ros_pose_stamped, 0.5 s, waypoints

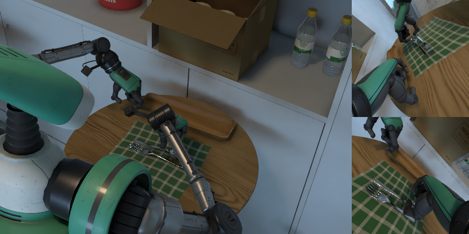R 534 -93 834, 1 0 -100, 99 12 1, 13, tips 18 27 106, 17 66 108, 7 44 74, -10 40 66, -21 39 60. L 616 96 839, 0 -1 -100, 2 100 -1, 29, tips 16 -17 107, 16 -77 108, 7 -44 74, -10 -41 66, -21 -39 60. Base. Camera -417 -536 1862, 69 30 -66, 43 -90 3
right_pose: {position: {x: 0.5344, y: -0.0935, z: 0.8336}, orientation: {x: 0.663, y: 0.748, z: 0.005, w: 0.006}}
right_gripper: {position: 0.0131}
right_thumb: {thumb_x: 0.0175, thumb_y: 0.0271, thumb_z: 0.1064}
right_index: {index_x: 0.0174, index_y: 0.0665, index_z: 0.1078}
right_middle: {middle_x: 0.0066, middle_y: 0.0439, middle_z: 0.0739}
right_ring: {ring_x: -0.0100, ring_y: 0.0403, ring_z: 0.0658}
right_little: {little_x: -0.0211, little_y: 0.0391, little_z: 0.0598}
left_pose: {position: {x: 0.6158, y: 0.0958, z: 0.8393}, orientation: {x: -0.011, y: -1.000, z: 0.007, w: 0.001}}
left_gripper: {position: 0.0288}
left_thumb: {thumb_x: 0.0161, thumb_y: -0.0166, thumb_z: 0.1067}
left_index: {index_x: 0.0165, index_y: -0.0771, index_z: 0.1076}
left_middle: {middle_x: 0.0066, middle_y: -0.0436, middle_z: 0.0740}
left_ring: {ring_x: -0.0101, ring_y: -0.0406, ring_z: 0.0660}
left_little: {little_x: -0.0211, little_y: -0.0388, little_z: 0.0598}
base: {forward: 0.0000, left: 0.0000, turn_left: 0.000}

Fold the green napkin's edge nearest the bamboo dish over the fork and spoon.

right_pose: {position: {x: 0.5621, y: -0.1221, z: 0.8458}, orientation: {x: 0.447, y: 0.894, z: 0.007, w: 0.005}}
right_gripper: {position: 0.0212}
right_thumb: {thumb_x: 0.0165, thumb_y: 0.0214, thumb_z: 0.1064}
right_index: {index_x: 0.0162, index_y: 0.0728, index_z: 0.1079}
right_middle: {middle_x: 0.0066, middle_y: 0.0439, middle_z: 0.0740}
right_ring: {ring_x: -0.0101, ring_y: 0.0406, ring_z: 0.0654}
right_little: {little_x: -0.0207, little_y: 0.0392, little_z: 0.0599}
left_pose: {position: {x: 0.6151, y: 0.0695, z: 0.8380}, orientation: {x: -0.010, y: -1.000, z: 0.007, w: 0.000}}
left_gripper: {position: 0.0287}
left_thumb: {thumb_x: 0.0162, thumb_y: -0.0162, thumb_z: 0.1065}
left_index: {index_x: 0.0165, index_y: -0.0772, index_z: 0.1076}
left_middle: {middle_x: 0.0066, middle_y: -0.0438, middle_z: 0.0734}
left_ring: {ring_x: -0.0101, ring_y: -0.0407, ring_z: 0.0660}
left_little: {little_x: -0.0212, little_y: -0.0392, little_z: 0.0594}
